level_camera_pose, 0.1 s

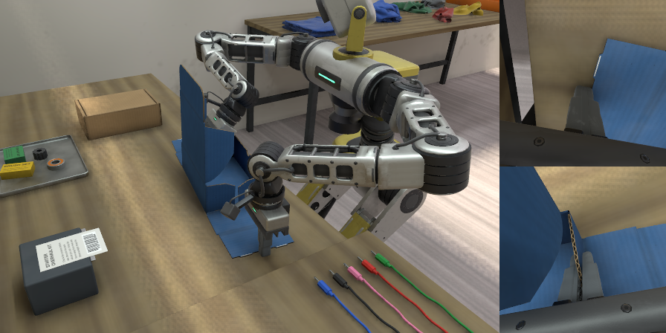R -136 571 1031, -62 75 -25, -37 0 93, 2. L 39 595 667, 1 100 -1, -38 1 93, 0. Base. Camera 607, 1 51 86, 100 -1 0
R466643508438575475463500593002 L510649417501600499462501593000 B500500500

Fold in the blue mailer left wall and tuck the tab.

R466646508440577476462500593000 L509646418501600500462500593000
